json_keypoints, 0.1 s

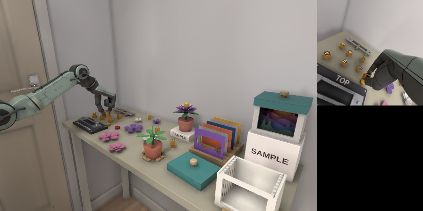R 581 -185 79, 0 -1 -100, 89 -46 0, 4, tips 19 39 148, 21 71 150, 8 54 76, -13 52 68. Base. Camera -236 -774 419, 90 32 -30, 33 -94 -1
{"arm": {"points": [581.8, -184.3, 199.5, 570.6, -179.6, 79.5, 592.0, -190.5, 79.4], "thumb": [19.3, 39.2, 148.2], "index": [21.4, 70.6, 149.7], "middle": [8.4, 54.1, 76.2], "ring": [-13.5, 51.6, 67.6]}, "base": [0.0, 0.0, 0.000]}

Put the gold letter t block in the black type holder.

{"arm": {"points": [572.2, -175.1, 198.4, 561.2, -173.7, 78.5, 580.8, -177.2, 78.3], "thumb": [20.5, 53.2, 144.3], "index": [23.2, 57.4, 145.2], "middle": [8.4, 53.3, 76.7], "ring": [-13.4, 50.8, 68.1]}}
